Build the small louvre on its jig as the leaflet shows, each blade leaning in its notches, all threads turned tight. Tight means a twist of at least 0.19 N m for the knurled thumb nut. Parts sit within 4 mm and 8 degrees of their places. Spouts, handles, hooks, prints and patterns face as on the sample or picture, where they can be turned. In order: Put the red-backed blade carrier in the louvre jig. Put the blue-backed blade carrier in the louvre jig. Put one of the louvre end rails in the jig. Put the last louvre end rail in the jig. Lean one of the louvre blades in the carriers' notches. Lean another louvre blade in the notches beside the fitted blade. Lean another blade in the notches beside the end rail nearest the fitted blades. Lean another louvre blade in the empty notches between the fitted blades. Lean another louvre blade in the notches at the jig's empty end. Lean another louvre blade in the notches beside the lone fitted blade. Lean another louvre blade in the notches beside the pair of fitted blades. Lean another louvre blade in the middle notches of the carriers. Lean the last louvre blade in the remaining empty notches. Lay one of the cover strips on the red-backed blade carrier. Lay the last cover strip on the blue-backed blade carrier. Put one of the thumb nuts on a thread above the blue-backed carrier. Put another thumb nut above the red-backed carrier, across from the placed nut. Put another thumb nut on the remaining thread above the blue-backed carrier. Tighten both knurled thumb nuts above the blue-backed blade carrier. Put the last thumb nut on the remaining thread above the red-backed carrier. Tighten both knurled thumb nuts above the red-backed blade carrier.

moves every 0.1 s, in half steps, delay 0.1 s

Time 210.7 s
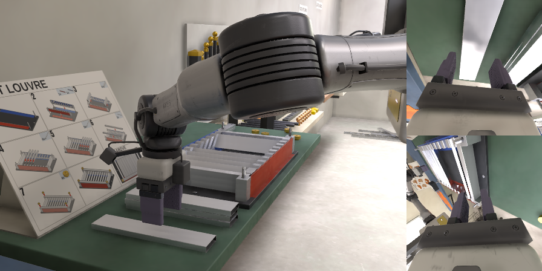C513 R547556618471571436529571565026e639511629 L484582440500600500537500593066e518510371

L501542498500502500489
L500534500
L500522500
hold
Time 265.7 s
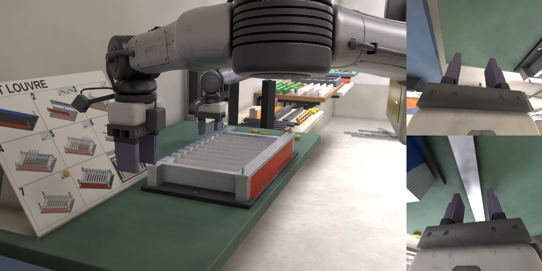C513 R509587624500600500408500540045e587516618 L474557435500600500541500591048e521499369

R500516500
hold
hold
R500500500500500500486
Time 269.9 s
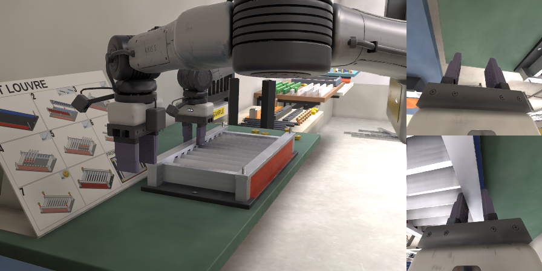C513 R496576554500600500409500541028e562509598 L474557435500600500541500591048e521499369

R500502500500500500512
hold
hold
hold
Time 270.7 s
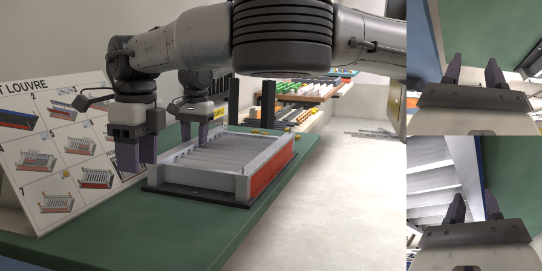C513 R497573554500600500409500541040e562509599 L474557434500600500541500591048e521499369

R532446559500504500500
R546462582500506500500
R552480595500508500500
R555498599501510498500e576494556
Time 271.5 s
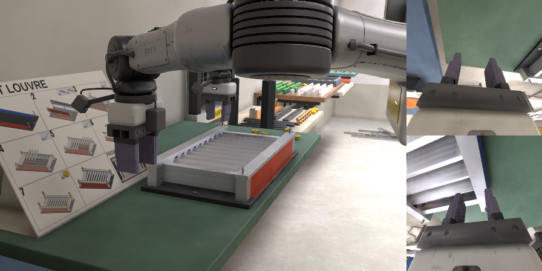C513 R516565588499600500414500550040e588503618 L474557435501600500541500591048e521499369

R555508599501508498500
R555508599501508498500
R555508599500510500500e571506522
R554508600500510500500e567502517
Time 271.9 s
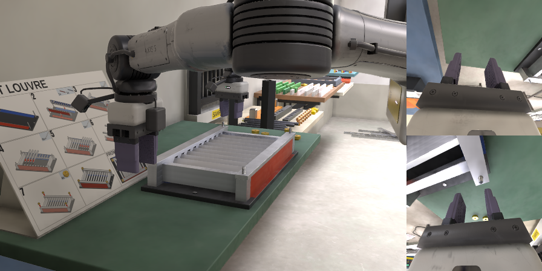C513 R527567609500600500417500555040e604505625 L474557434500600500541500591048e521499369

R554508600500510500500e562506514
R555510599500508500500e557510511
R555508599502508501500e551506508
R555514599503510499500e544506505
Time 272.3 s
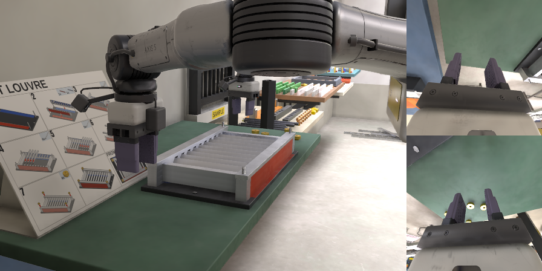C513 R539568631500600499421500561040e618506628 L474557435500600500541500591048e521498369

R553520598501510498500
R548532587500508500500
R540544573500506500500
R526544546
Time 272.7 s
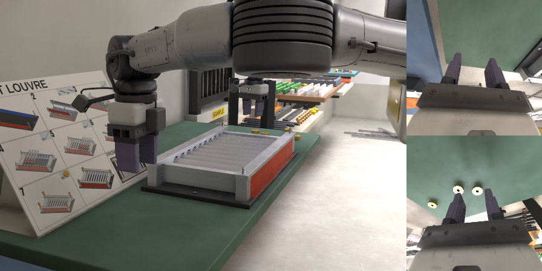C513 R549574650500600500425500566040e626508629 L474557435500600500541500591048e521499369

R511536521
R502520504
R500508500
hold
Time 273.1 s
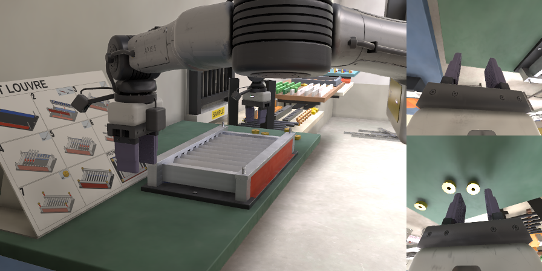C513 R552580655500600500425500566040e626511629 L474557434500600500541500591048e521499369

hold
R500512500
R499526497500502500500
R499542497
R501546498500500500496
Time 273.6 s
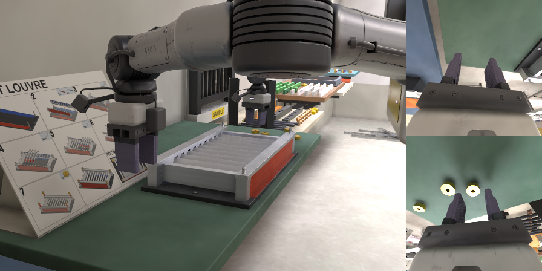C513 R552583655500600500426500567040e625511629 L474557435500600500541500591048e521499369

R500538500
R500524500
hold
R500502500
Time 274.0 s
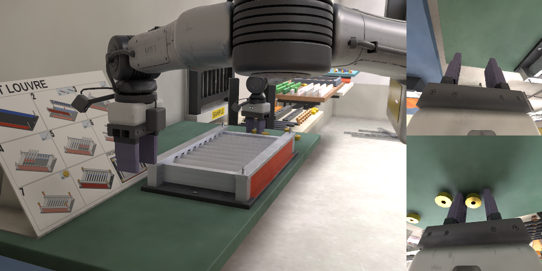C513 R552591654500600500426500567036e623514629 L474557434500600500541500591048e521499369

R500500500500500500483
hold
hold
hold
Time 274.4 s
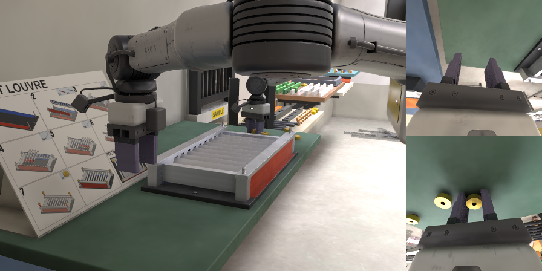C513 R552591654500600500426500567027e623514629 L474557435500600500541500591048e521499369

R500500500500500500492
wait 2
R500484500500500500490
R498464496e509480501
R489438479
R477424460
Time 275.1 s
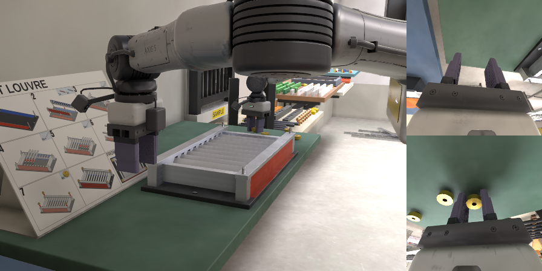C513 R552588654500600500426500567026e624513629 L474557434500600500541500591048e521499369

R465430434
R456444418500502500500
R451460407
R449470403e461486495
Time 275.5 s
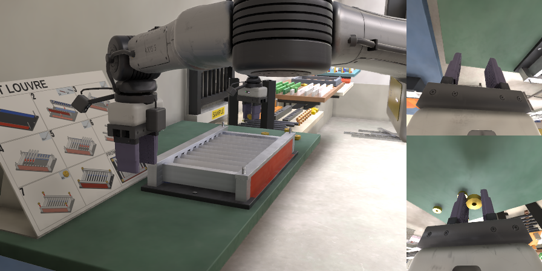C513 R545573642500600500426500567026e624508629 L474557435500600500541500591048e521498369

R448476401e455486494
R449482399e447488491
R449488399e442488488
R448490401e437490485
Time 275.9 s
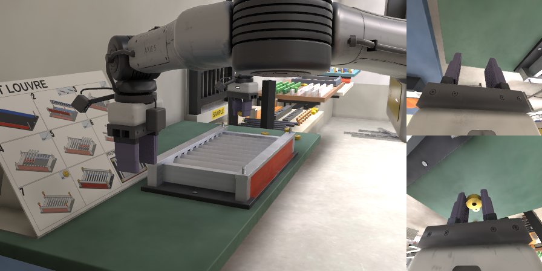C513 R534568621500600501426500567026e614506628 L474557435500600500541500591048e521498369

R448490401e434490481
R446490400e426492476
R448490401e428488473
R449490399
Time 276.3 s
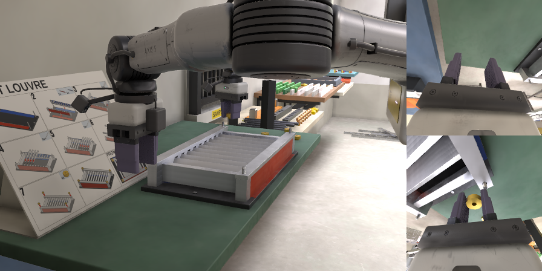C513 R524566599500600500426500568026e600504623 L474557435501600500541500591048e521499369

R448490401
R448488401
R448490401e423494453
R448490401e423488446
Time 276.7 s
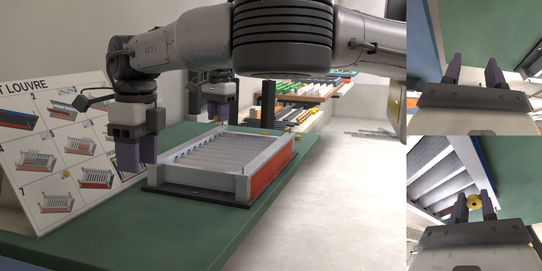C513 R513564578500600500426500567026e583502616 L474557435500600500541500591048e521499369

R447490398
R449490399
R449490399
R448490401e432496426
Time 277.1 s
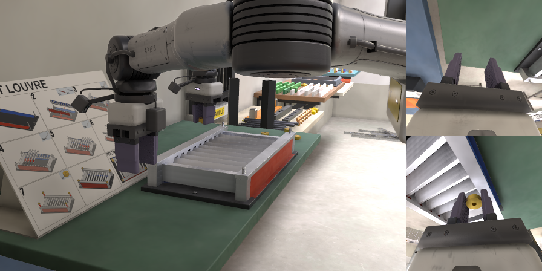C513 R502562556500600500426500568026e567501603 L474557435500600500541500591048e521499369

R448490401499502502500e435494421
R448488401e439496416
R448490401e443502412
R448490401500500500500e446504404
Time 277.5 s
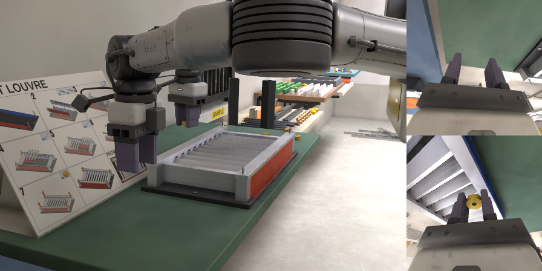C513 R491560535500600500427500568026e553500586 L474557435500600500541500591048e521499369

R449494399e450506397
R450500402e457508394
R453518408
R459534424
